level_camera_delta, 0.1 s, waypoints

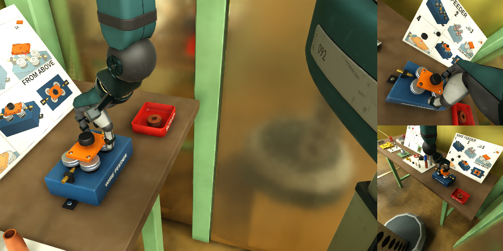R -186 421 508, 0 100 0, -80 0 60, 33, tips 15 14 125, 15 80 125, 6 44 74. Base. Camera 523, 0 61 79, 100 0 0

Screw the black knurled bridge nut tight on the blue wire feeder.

R514500491499497499499t500500500i500499500m500500499 B500500500
